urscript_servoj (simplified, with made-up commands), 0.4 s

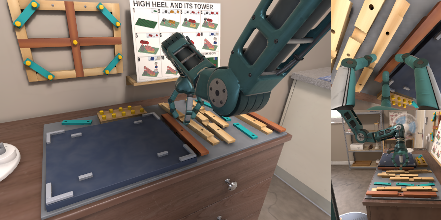R joints 28 21 84 -36 -98 -104, 430 -247 56, 3 6 -100, 36 93 6, 50, tips 0 -34 153, 29 17 152, -29 17 152. Torso joints 807. Base. Camera 102 296 386, 55 -71 -44, -78 -62 3
servoj([0.4849, 0.3668, 1.4695, -0.6369, -1.7094, -1.8205])
rq_move(168)
set_thumb([0.000, -0.034, 0.153])
set_index([0.029, 0.017, 0.152])
set_middle([-0.029, 0.017, 0.152])
set_torso([0.807])
set_base([0.000, 0.000, 0.0000])

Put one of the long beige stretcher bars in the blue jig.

servoj([0.5014, 0.3407, 1.4963, -0.6903, -1.6656, -1.8687])
set_thumb([0.000, -0.034, 0.152])
set_index([0.029, 0.017, 0.153])
set_middle([-0.029, 0.017, 0.153])
set_base([0.000, 0.000, -0.0005])
